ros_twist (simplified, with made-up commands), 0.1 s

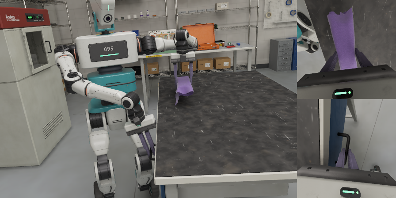R 549 98 38, 7 25 -97, -27 -93 -26, 12. L 219 388 243, -1 0 -100, 31 95 0, 69. Base. Camera 1494 -90 606, -93 19 -31, 23 97 -9

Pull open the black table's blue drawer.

right_twist: {linear: {x: 0.000, y: 0.000, z: 0.000}, angular: {x: 0.00, y: 0.00, z: 0.00}}
right_gripper: {position: 0.001}
left_twist: {linear: {x: 0.000, y: 0.000, z: 0.000}, angular: {x: 0.00, y: 0.00, z: 0.00}}
left_gripper: {position: 0.059}
cmd_vel: {linear: {x: 0.000, y: 0.000}, angular: {z: 0.00}}
